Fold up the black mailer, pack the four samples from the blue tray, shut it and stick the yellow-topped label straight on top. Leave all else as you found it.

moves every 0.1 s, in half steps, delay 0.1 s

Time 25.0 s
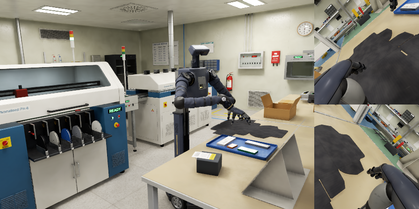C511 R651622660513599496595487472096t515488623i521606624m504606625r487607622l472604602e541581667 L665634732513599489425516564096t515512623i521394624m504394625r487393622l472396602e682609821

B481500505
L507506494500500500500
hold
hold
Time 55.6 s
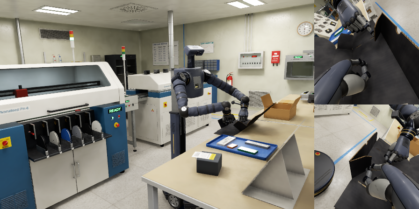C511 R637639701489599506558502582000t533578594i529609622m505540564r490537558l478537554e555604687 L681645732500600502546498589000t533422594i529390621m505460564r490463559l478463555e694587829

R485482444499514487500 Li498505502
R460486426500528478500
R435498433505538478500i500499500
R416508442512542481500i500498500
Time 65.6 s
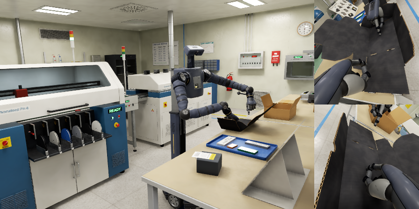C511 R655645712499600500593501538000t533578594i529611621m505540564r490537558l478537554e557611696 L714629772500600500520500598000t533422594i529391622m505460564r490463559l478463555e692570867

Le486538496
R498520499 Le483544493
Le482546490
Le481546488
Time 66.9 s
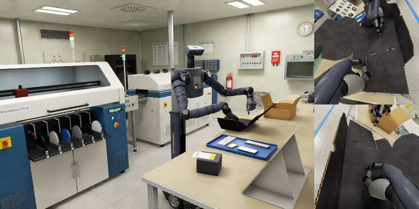C511 R655645712499600500593500538000t533578594i529610621m505540564r490537558l478537554e557611696 L714629772500600500520500598000t533422594i529391622m505460564r490463559l478463555e682594861

Ri499493503 L528516479506494501500
L557532457513488499500
L573540440514490497500
L576540434512494498500
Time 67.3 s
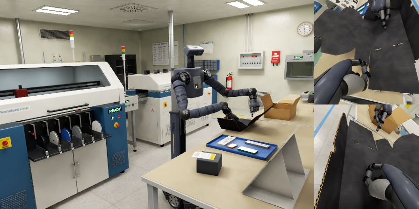C511 R655645712499600500593500538000t533578594i529610621m505540564r490537558l478537554e557611696 L722634767500600506515494599000t533422594i529391622m505460564r490463559l478463555e684595854

L547540435504502500500
L506540440496508498500
L475530468492510494500
L454512500486508492500i501498499
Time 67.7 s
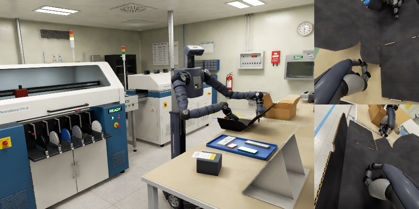C511 R655645712500600500592500538000t533578594i529610621m505540564r490537558l478537554e557611696 L728642754501600508517492598000t533422594i528391622m505460564r490463559l478463555e688596835

L441494521483496495500
L433482526481484498500
L423476513483468504500
Ri499494502 L413476496488452508500e446530555
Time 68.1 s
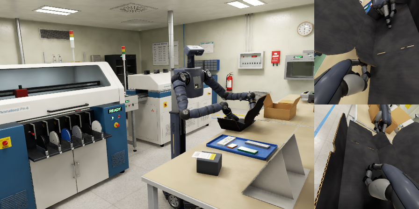C511 R655645712500600500593500538000t533578594i529610621m505540564r490537558l478537554e557611696 L715639757505600495510504599000t533422594i529390621m505460564r490463559l478463555e681601849

L412482478492440508500e439544520
L417490465498434506500e434558481
L430498451502432505500
L439506439505432504500
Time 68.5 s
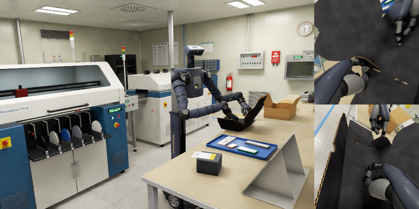C511 R655645712499600500593500538000t533578594i529610621m505540564r490537558l478537554e557611696 L696636752503600492464508593000t533422594i528391621m505460564r490463559l478463555e668610854

L450514433507440503500
L464518432507452503500
L492506479504478502500
Ri499494503 L521486542499508497500
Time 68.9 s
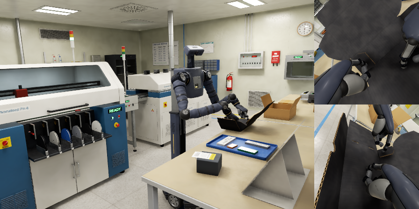C511 R655645712500600500592500538000t533578594i529610621m505540564r490537558l478537554e557611696 L686638739502600496430504571000t533422594i529390621m505460564r490463559l478463555e654621833

Ri498493503 L551486580495528496500
L566496589495536496500
Ri499494502 L556504593501542498500
Ri499494502 L534508604506546502500
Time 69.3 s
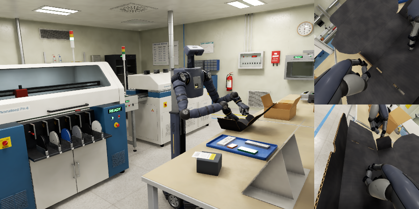C511 R655645712500600500592500538000t533578594i528610622m505540564r490537558l478537554e557611696 L696635757505600493447509584000t533422594i529390621m505460564r490463559l478463555e660616850

Ri499494502 L517506607511546505500
L510506609513546505500
L499510604508548501500e509406595
L484516593502548496500e491412587
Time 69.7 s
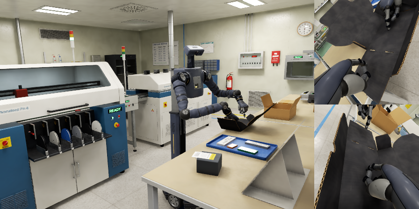C511 R655645712500600500592500538000t533578594i528610622m505540564r490537558l478537554e557611696 L699636781502600499479501598000t533422594i529390621m505460564r490463559l478463555e668597876

L463520576493544491500e472428577
L448524556483538484500e440462566
L442530525483530480500e432498543
Ri499494502 L445536492485518479500
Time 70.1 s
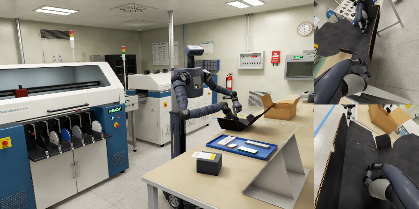C511 R655645712500600500592500538000t533578594i529610622m505540564r490537558l478537554e557611696 L690641795511599489511510599000t533422594i529390621m505460564r490463559l478463555e661582893

L466526462492508483500
Ri500494502 L496510444497500492500
L526492435503506503500
L543476436509518515500e581526428
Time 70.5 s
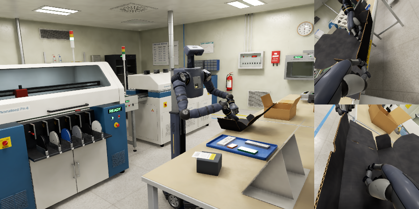C511 R655645712499600500593500538000t533578594i529610621m505540564r490537558l478537554e557611696 L685644786520597483518513597000t533422594i529390621m505460564r490463559l478463555e654590892

L546470433515528521500i499500500e582536404
L533472427516538524500e566556376
L517476420517546522500e558554358
L499484415516550518500e557532355
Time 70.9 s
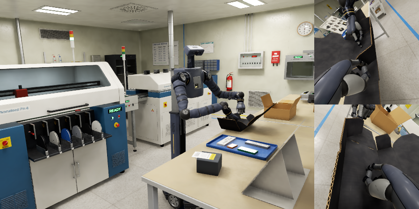C511 R655645712500600500593500538000t533578594i529610621m505540564r490537558l478537554e557611696 L692639772502600491540507591000t533422594i529392622m505460564r490463559l478463555e670599871

L482492420516548513500e547512368
L466502438517538507500i500498499
L456512455516526503500i500497499
L454518476514516502500
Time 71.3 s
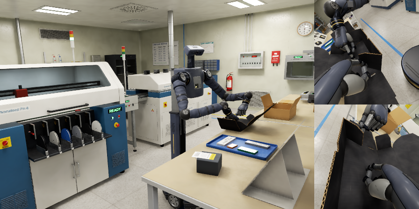C511 R655645712500600500592500538000t533578594i529610621m505540564r490537558l478537554e557611696 L686638757493600506567501574000t533422594i528392622m505460564r490463559l478463555e680604843

L476512494i500497499
Ri499493502 L523492512494494498500
L557480535484482496500i501499500
L561486561479470498500
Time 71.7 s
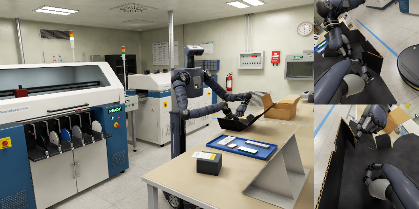C511 R655645712500600500593500538000t533578594i529610621m505540564r490537558l478537554e557611696 L685637757494600507568499574000t533422594i528388621m505460564r490463559l478463555e680604839

L552500581477460503500i501501500
Ri498493502 L543514594480456511500i500502500
L536522600484454517500
L533528601486454522500
